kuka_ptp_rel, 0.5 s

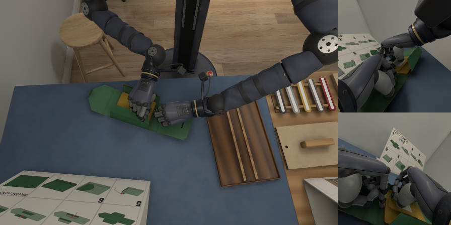R joints 24 20 -66 101 -39 -68 87, 543 -30 831, 57 6 -82, 82 -11 57, 0, tips 17 43 106, 18 57 107, 7 45 63, -11 42 56, -22 42 51. L joints 66 34 -117 84 52 25 36, 498 1 808, 1 -65 -76, -54 64 -55, 0, tips 21 -44 80, 17 -51 126, 6 -43 74, -10 -40 66, -22 -39 60. Torso joints 720. Base. Camera 751 107 1501, -35 -9 -93, -26 96 1

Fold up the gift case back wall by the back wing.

R: PTP_REL {A1 3.24, A2 -0.51, A3 3.32, A4 0.48, A5 13.29, A6 -0.87, A7 -7.69}
R: GRIP(0.1)
L: PTP_REL {A1 0.06, A2 -0.11, A3 -0.12, A4 -0.21, A5 -0.05, A6 0.14, A7 0.21}
L: SET_index({index_x 0.0, index_y 1.1, index_z 0.0})
